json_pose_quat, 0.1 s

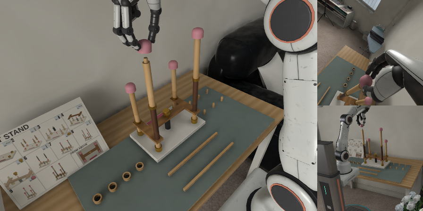R 547 42 566, -1 0 -100, 8 100 0, 33, tips 21 39 176, 33 95 177, 8 92 177, -14 61 79, -31 60 72. Base. Camera 84 351 781, 62 -45 -65, -65 -76 -9
{"arm": {"position": [0.547, 0.042, 0.566], "rotation": [0.003, -0.040, -0.999, 0.000], "gripper": 0.033, "thumb": [0.021, 0.039, 0.176], "index": [0.033, 0.095, 0.177], "middle": [0.008, 0.092, 0.177], "ring": [-0.014, 0.061, 0.079], "little": [-0.031, 0.060, 0.072]}, "base": [0.000, 0.000, 0.000]}

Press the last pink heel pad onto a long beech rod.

{"arm": {"position": [0.551, 0.041, 0.554], "rotation": [-0.001, -0.043, -0.999, 0.001], "gripper": 0.019, "thumb": [0.021, 0.054, 0.173], "index": [0.032, 0.088, 0.176], "middle": [0.009, 0.085, 0.175], "ring": [-0.015, 0.061, 0.079]}}
